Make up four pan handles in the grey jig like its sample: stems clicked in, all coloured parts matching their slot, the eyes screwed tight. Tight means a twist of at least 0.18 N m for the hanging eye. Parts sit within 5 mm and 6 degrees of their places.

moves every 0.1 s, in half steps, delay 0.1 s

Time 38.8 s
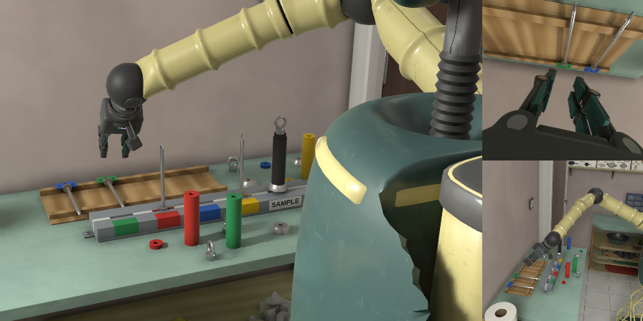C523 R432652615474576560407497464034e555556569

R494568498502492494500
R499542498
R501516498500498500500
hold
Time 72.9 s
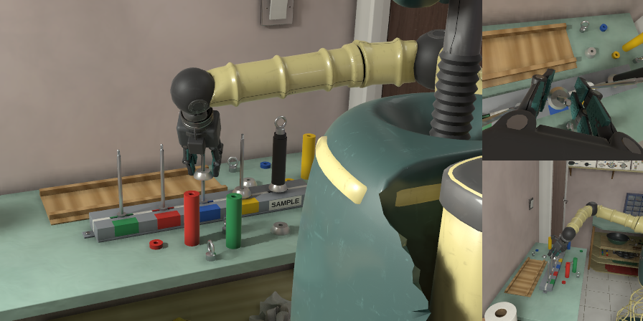C523 R482655602505585553599501489039e598591590

R502546501
R500528500
R501514498
hold
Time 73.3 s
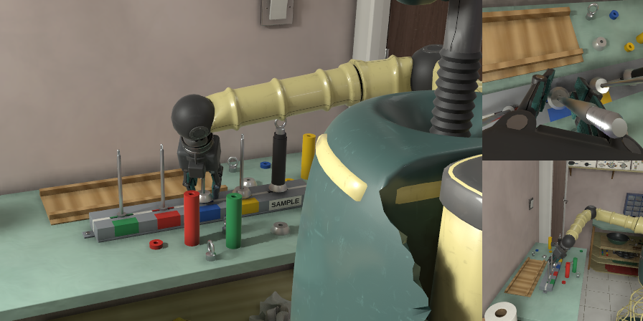C523 R482663602505585553599501489039e597596590

hold
R500500500500500500523
hold
hold
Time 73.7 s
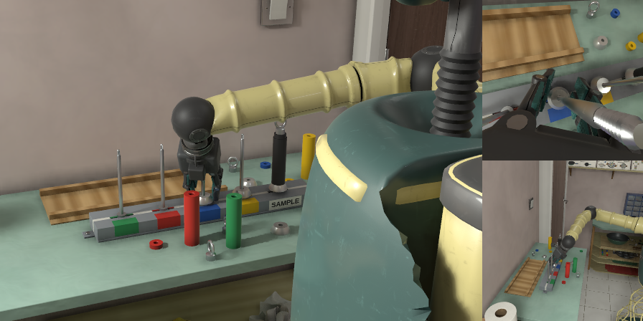C523 R482663602505585553599501489047e597596590

hold
R498486491
R498462479
R497436474500502500500
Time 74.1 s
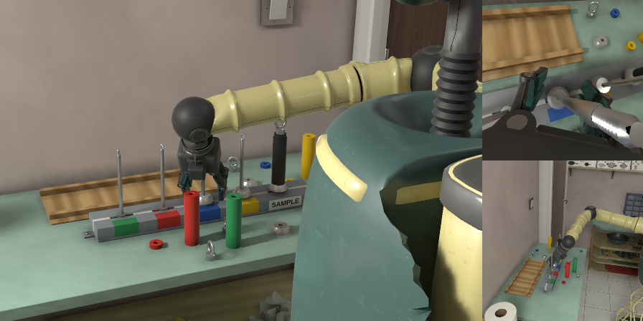C523 R482659600505585553599501489062e597594590

R498414479498506499500
R499400487498510499500
R503394497498514499500e494426486
R508396510498516499500e499412481
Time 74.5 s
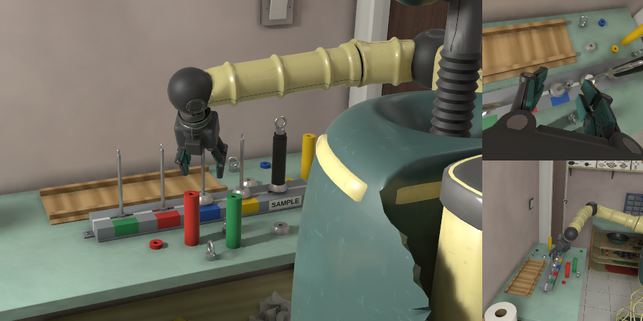C523 R482642597508585552599501484062e596581588

R514396525498518499500e504404476
R525416544498520499500e517414478
R536444566498522499500
R546478583500522500500
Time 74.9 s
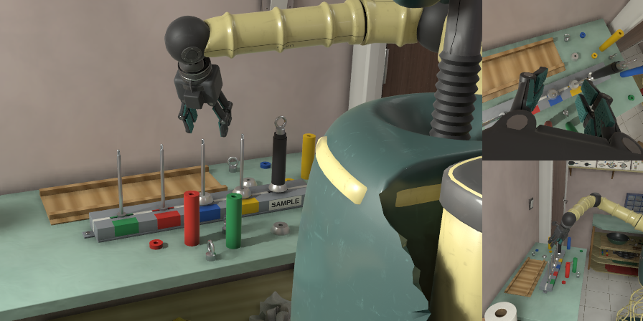C523 R487620606516586549595501468062e599565584

R548512588500518500500
R547536586500516500500
R546548581502514499500
R545556577502512499500
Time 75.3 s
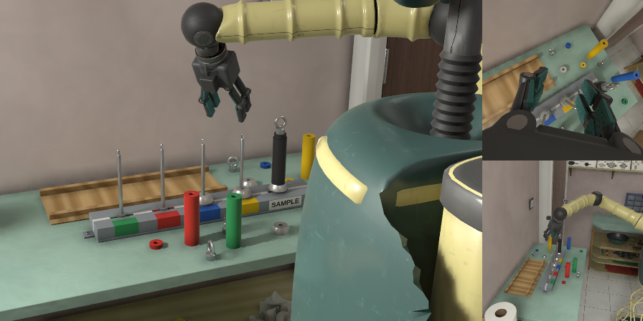C523 R497625623521586546590500457062e605569586

R544562574502512501500e522542512
R538572566502514501500e515548512
R532582557502514499500e503546511
R524590542502514499500e497546510
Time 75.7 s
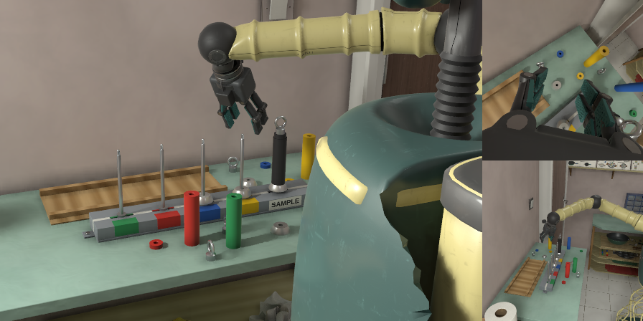C523 R506640639526586544585500448062e608578588

R514596525502512499500e489550509
R506590510502510499500
R501574502502506501500
R499546498502502501500
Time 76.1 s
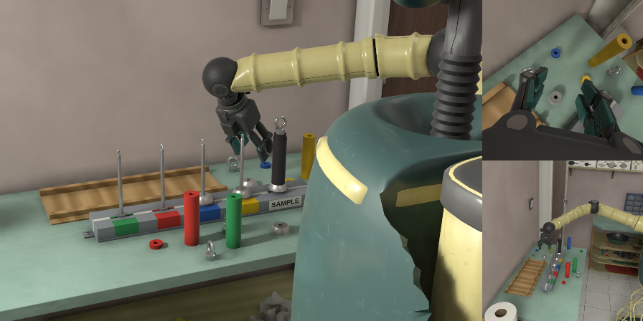C523 R509661644531585542580500440062e606588590

R499518498
R497502497
hold
hold
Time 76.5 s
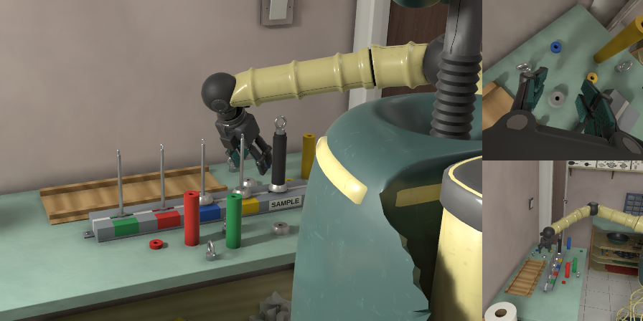C523 R509663644531585543580501440062e605589590

hold
R500522500
R500544500
R500546500
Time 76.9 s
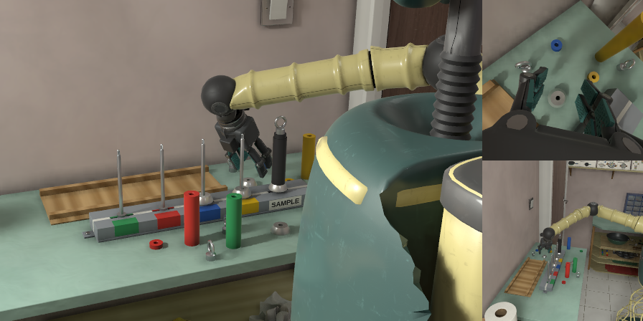C523 R509668644531585542580500440062e605591590

R502528501
R501512498
hold
hold
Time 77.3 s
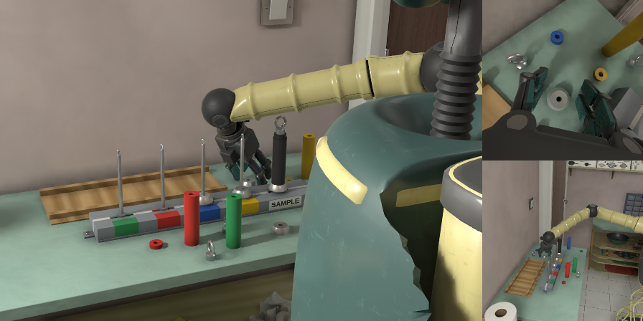C523 R509672644531585543580501440062e604593591

hold
R500500500500500500475
R498500499
hold
R502504501500500500497
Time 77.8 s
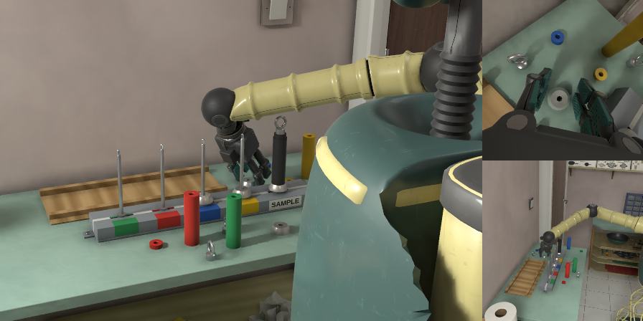C523 R509672644531585543580501440039e604593591

R502488501
R502460501
R497430497500494500500
R491408489498488499500
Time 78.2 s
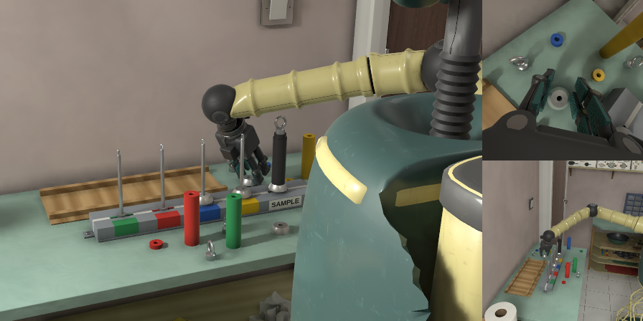C523 R509666644531585543580501441039e606588590

R480408476498486499500e506456493
R463418463498486501500e493466494
R448430448498484501500
R442436440500484500500
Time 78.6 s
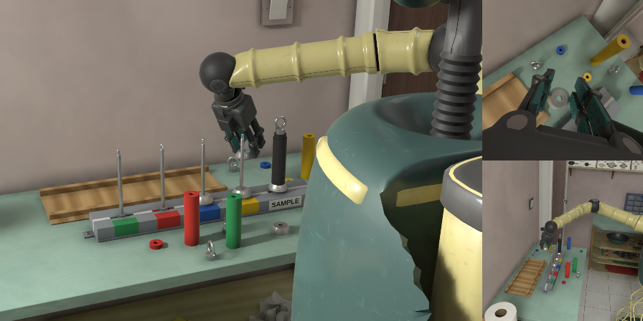C523 R503647637525586545587501450039e605580589

R439442436500484500500
R439446436500484500500
R439450436500484500500
R439450436500484500500
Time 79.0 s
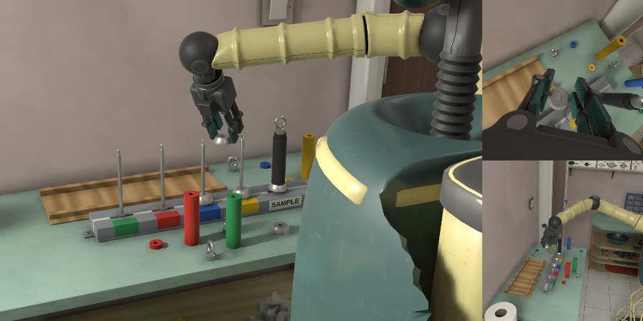C523 R488634622519586548593501463039e597572586

R438450433498484499500e456478488
R436452431500484500500e452478487
R434454432500484500500e450476484
R436454433500484500500
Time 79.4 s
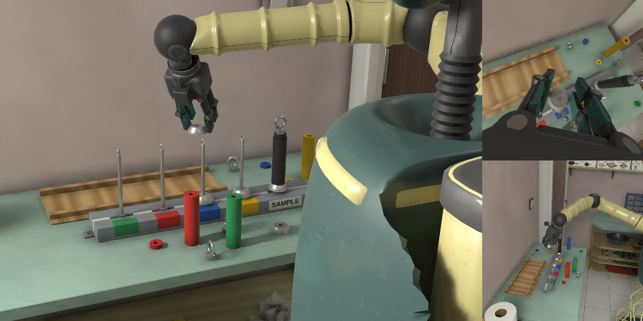C523 R474623607513586550597501474039e587566583

R439464434502484501500
R442482438502482501500
R456508455502484499500
R481534480500490500500
